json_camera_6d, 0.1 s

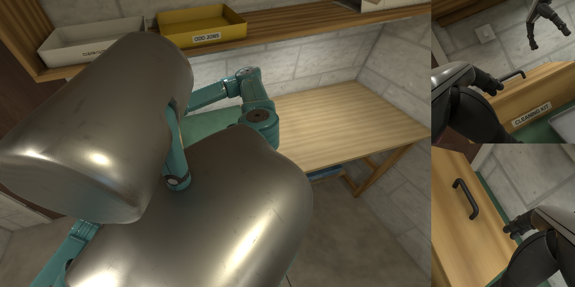R -209 -50 898, 6 66 75, -64 -55 53, 96, tips 15 -12 123, 21 106 124, 4 106 125. L -352 173 795, 29 6 95, 22 97 -13, 96, tips 15 12 123, 21 -104 125, 4 -106 125. Base. Camera 1609, -6 -66 -75
{"right": {"position": [-0.209, -0.050, 0.898], "rotation": [-0.764, 0.512, -0.392, -0.643, -0.552, 0.532], "gripper": 0.096, "thumb": [0.015, -0.012, 0.123], "index": [0.021, 0.106, 0.124], "middle": [0.004, 0.106, 0.125]}, "left": {"position": [-0.352, 0.173, 0.795], "rotation": [0.930, -0.249, -0.270, 0.221, 0.966, -0.130], "gripper": 0.096, "thumb": [0.015, 0.012, 0.123], "index": [0.021, -0.104, 0.125], "middle": [0.004, -0.106, 0.125]}, "base": [0.000, 0.000, 0.000]}

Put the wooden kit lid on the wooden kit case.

{"right": {"position": [-0.173, -0.048, 0.893], "rotation": [-0.661, 0.587, -0.467, -0.749, -0.470, 0.468], "gripper": 0.096, "thumb": [0.015, -0.012, 0.123], "index": [0.021, 0.106, 0.125], "middle": [0.004, 0.107, 0.125]}, "left": {"position": [-0.352, 0.177, 0.788], "rotation": [0.930, -0.249, -0.270, 0.221, 0.967, -0.130], "gripper": 0.096, "thumb": [0.015, 0.012, 0.123], "index": [0.021, -0.105, 0.125], "middle": [0.004, -0.106, 0.125]}, "base": [0.000, 0.000, 0.000]}
